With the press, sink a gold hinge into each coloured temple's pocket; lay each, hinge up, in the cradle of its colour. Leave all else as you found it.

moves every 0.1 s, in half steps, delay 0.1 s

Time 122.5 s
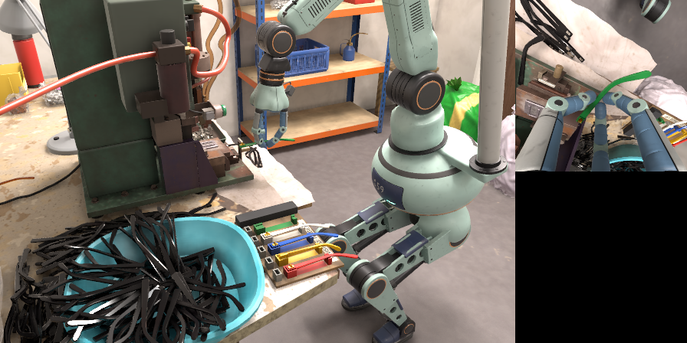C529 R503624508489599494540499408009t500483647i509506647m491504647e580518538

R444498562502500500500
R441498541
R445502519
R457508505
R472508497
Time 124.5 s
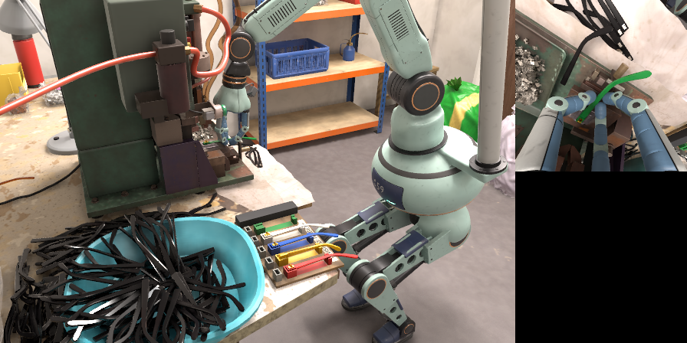C529 R480629520485599498543505410009t500483647i509506647m491504646e564525536

Rm499500500
Ri498498498
Rt500498500m500501501
Ri498498499m500502501
Rt500498500
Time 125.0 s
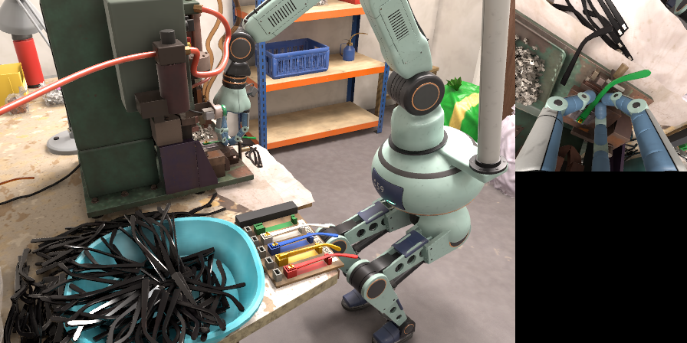C529 R480629520485599498543505410009t500481647i508505646m492504646e564525536

Rt500498500i500500501m500503501
Rm499503501
Rt500498500i501501501m498502501
Rt500498500m497500500
Rm497498500
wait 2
R500498500m498499501
R500496498m499499501
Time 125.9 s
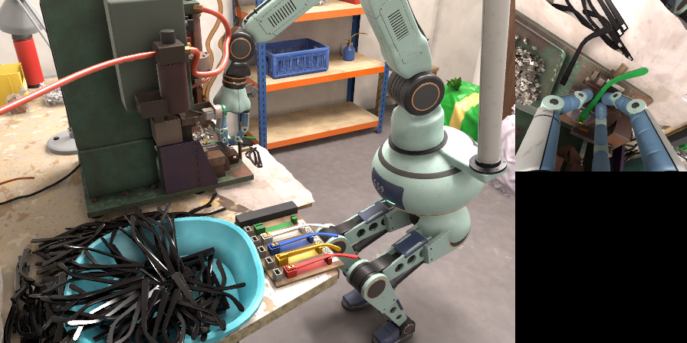C529 R480629520485599498543505410012t500477647i508505647m491505646e564525536

R504488499
R512480503m501500500
R524476515t500501500m501501500
R533478530
R519488555498502498500t500501500
